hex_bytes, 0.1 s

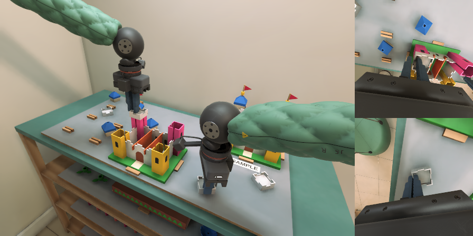R 100 405 327, 0 100 0, -3 0 100, 2. L -136 297 560, 0 100 0, 89 0 -45, 14. Base. Camera 441, 2 51 86, 100 -5 0

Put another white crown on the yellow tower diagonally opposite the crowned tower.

7FF8007B4800800800FFF8018027B2800800800E00800800800
